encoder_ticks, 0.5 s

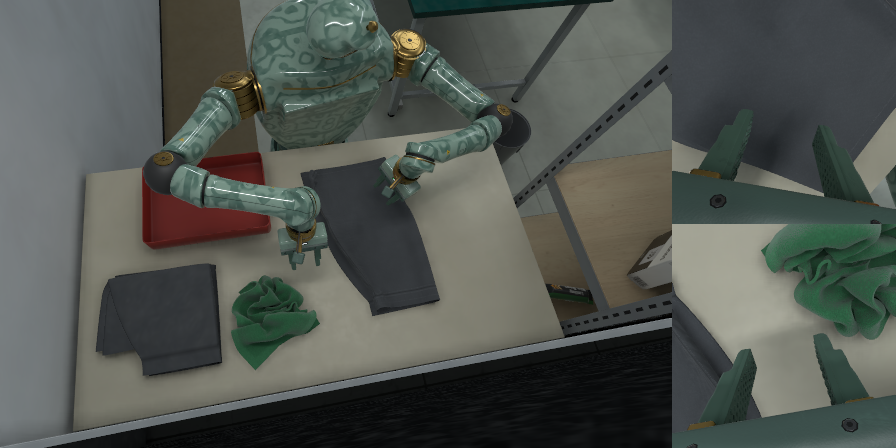R joints 130 45 -105 110 -122 96 -134, 575 -208 145, 33 -5 -94, -16 -99 0, 50. L joints 101 34 -75 116 135 -111 45, 444 73 110, -11 -22 -97, -95 -27 17, 52. Torso joints 173. Base. Camera 858 -291 1136, -33 18 -93, 35 94 6
3522,2555,850,3301,656,3136,519,50,3195,2435,1196,3371,3580,790,2564,52,173,0,0,2048

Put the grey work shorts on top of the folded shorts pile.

3523,2554,851,3301,656,3136,519,50,3076,2516,1303,3338,3538,764,2247,52,173,0,0,2048
